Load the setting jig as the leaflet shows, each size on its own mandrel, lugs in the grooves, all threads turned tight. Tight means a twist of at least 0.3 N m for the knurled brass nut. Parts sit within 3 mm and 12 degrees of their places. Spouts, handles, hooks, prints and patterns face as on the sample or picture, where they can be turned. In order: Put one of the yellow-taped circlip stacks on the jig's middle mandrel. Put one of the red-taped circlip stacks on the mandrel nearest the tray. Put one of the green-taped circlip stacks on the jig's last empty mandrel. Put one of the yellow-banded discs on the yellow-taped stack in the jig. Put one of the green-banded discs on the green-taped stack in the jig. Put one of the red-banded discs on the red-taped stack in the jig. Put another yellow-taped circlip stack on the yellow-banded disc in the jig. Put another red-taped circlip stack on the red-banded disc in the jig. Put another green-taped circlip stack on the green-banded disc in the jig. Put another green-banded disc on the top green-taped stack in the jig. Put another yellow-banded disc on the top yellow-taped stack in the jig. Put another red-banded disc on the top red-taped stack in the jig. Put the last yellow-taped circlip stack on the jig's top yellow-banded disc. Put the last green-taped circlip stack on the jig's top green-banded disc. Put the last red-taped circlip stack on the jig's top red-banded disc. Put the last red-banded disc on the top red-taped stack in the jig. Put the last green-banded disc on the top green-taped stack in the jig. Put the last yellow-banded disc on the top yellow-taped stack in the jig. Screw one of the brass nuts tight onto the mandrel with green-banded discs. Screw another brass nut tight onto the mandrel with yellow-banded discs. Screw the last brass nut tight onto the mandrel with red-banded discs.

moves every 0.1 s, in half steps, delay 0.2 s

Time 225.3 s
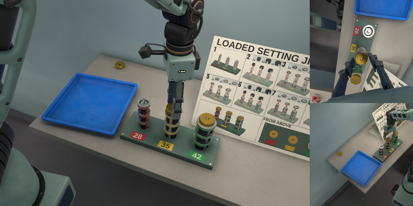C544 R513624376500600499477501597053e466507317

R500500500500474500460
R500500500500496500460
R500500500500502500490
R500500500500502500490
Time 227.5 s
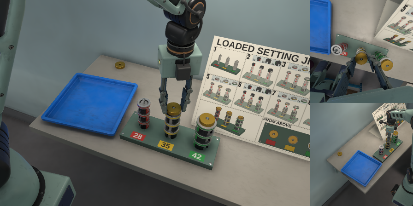C544 R513624376499600500600501507043e460506325

R497500501501618498500
R499500502501616498500
R499500502500618500500e492498509
R499500502500618500500
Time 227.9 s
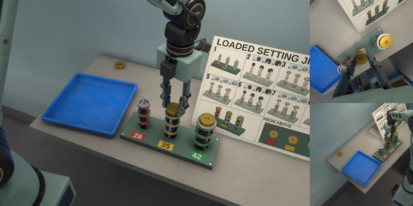C544 R513624376500600500568500426043e457505328

R500500500500618500500
R500500500502620501500
R500500500502618501500
R500500500503620499500
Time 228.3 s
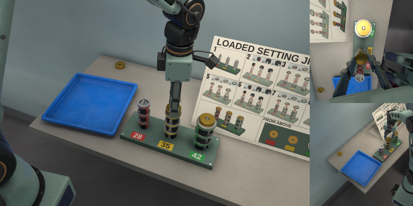C544 R513624376500600499485499401043e455505331

R500500500503620499500
R500500500503618499500
R500500500503618499500
R500500500501620498500
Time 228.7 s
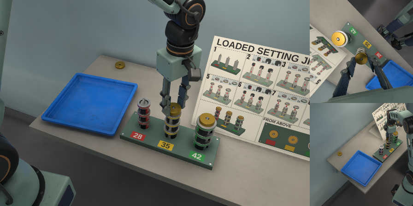C544 R513624376500600499419499441043e453505334

R500500500501620498500
R500500500501618498500
R500500500500608500510e489502510
R500500500500570500509
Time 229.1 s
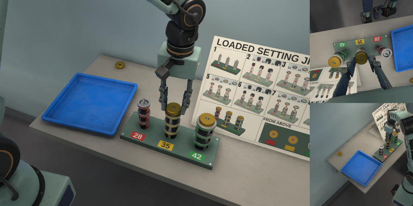C544 R513625376500600500407500537043e450506338

hold
R500500500500504500500
R500500500500492500500
R500500500498450499500
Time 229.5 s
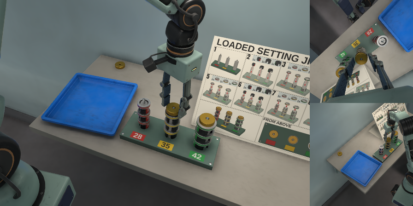C544 R513625376500600500430500572052e449506340

R500500500498404499500
R500500500500384500500
R500500500500382500500
R500500500500384500500
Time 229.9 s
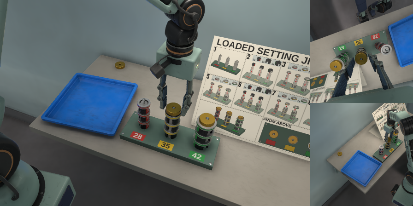C544 R513625376500600499405500531052e449506338

R500500500500382500500
R500500500498382499500
R498500499498382499500
R500500500500380500500
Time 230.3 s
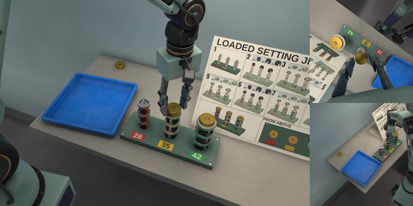C544 R513625376500600500416500446052e452505335

R501500498500382500500
R500500500500382500500e514498480
R498500499498382499500
R500498500498380499500
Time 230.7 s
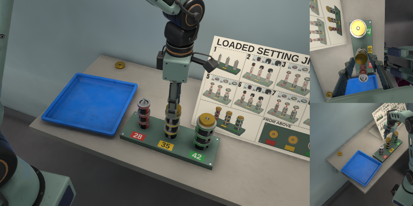C544 R513625376500600500480500402052e454505332

R500500500497380501500
R500500500497382501500
R500500500500382500500
R500500500500382500500
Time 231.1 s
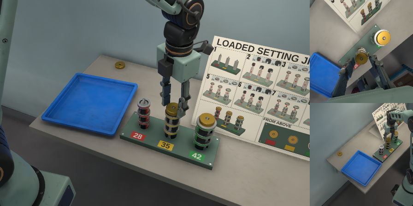C544 R513624376500600500564499423052e457505328

R501500498498380499500e517502480
R500500500497382501500
R501500498497382501500
R502500501500380500500
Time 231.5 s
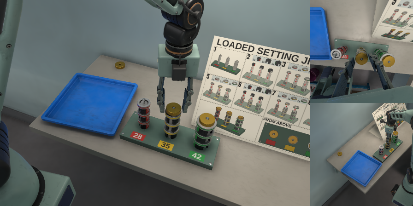C544 R513624376500600500599500513052e459505325

R500500500500382500500
R500500500499384502500
R500500500497382501500
R502500501498380499500
